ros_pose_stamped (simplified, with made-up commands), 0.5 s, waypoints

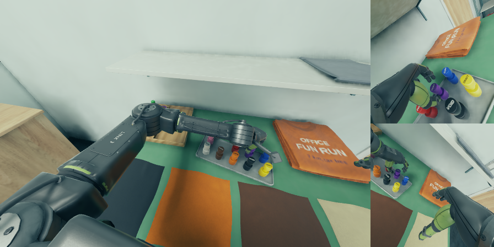R 343 -359 223, 0 0 -100, 100 0 0, 96, tips 15 -12 123, 21 106 124, 4 106 125, -13 107 122, -28 104 102. L 510 -155 74, 20 -14 -97, -79 56 -25, 45, tips 15 -16 124, 24 -77 125, 6 -77 125, -10 -40 66, -22 -39 60. Base. Head 18 42. Camera 101 24 514, 71 23 -67, 31 -95 0
right_pose: {position: {x: 0.3429, y: -0.3593, z: 0.2233}, orientation: {x: -0.707, y: -0.707, z: 0.000, w: 0.001}}
right_gripper: {position: 0.0960}
right_thumb: {thumb_x: 0.0149, thumb_y: -0.0120, thumb_z: 0.1231}
right_index: {index_x: 0.0211, index_y: 0.1056, index_z: 0.1242}
right_middle: {middle_x: 0.0039, middle_y: 0.1063, middle_z: 0.1253}
right_ring: {ring_x: -0.0126, ring_y: 0.1067, ring_z: 0.1216}
right_little: {little_x: -0.0282, little_y: 0.1044, little_z: 0.1022}
left_pose: {position: {x: 0.5098, y: -0.1548, z: 0.0742}, orientation: {x: -0.455, y: 0.882, z: -0.109, w: 0.058}}
left_gripper: {position: 0.0454}
left_thumb: {thumb_x: 0.0146, thumb_y: -0.0164, thumb_z: 0.1244}
left_index: {index_x: 0.0238, index_y: -0.0770, index_z: 0.1253}
left_middle: {middle_x: 0.0061, middle_y: -0.0766, middle_z: 0.1253}
left_ring: {ring_x: -0.0098, ring_y: -0.0402, ring_z: 0.0662}
left_little: {little_x: -0.0215, little_y: -0.0393, little_z: 0.0599}
base: {forward: 0.0000, left: 0.0000, turn_left: 0.000}
head: {pan: 0.316, tilt: 0.732}

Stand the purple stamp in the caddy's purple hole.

right_pose: {position: {x: 0.3428, y: -0.3595, z: 0.2232}, orientation: {x: -0.707, y: -0.707, z: 0.000, w: 0.001}}
left_pose: {position: {x: 0.5094, y: -0.1552, z: 0.0649}, orientation: {x: -0.455, y: 0.882, z: -0.109, w: 0.058}}
left_gripper: {position: 0.0384}
left_thumb: {thumb_x: 0.0146, thumb_y: -0.0214, thumb_z: 0.1244}
left_index: {index_x: 0.0238, index_y: -0.0720, index_z: 0.1253}
left_middle: {middle_x: 0.0061, middle_y: -0.0716, middle_z: 0.1253}
left_ring: {ring_x: -0.0098, ring_y: -0.0403, ring_z: 0.0660}
left_little: {little_x: -0.0214, little_y: -0.0393, little_z: 0.0599}
base: {forward: 0.0001, left: 0.0000, turn_left: 0.000}
